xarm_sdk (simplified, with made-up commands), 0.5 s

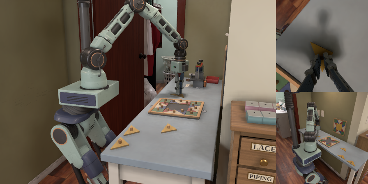R 408 364 31, 0 0 -100, 51 86 0, 11. Base. Camera 668 -1214 461, -30 92 -27, 95 31 0
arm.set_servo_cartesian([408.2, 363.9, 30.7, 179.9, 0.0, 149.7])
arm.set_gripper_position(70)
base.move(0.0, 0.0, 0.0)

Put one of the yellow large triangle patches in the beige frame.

arm.set_servo_cartesian([410.3, 355.2, 65.6, 180.2, -0.1, 153.5])
arm.set_gripper_position(0)
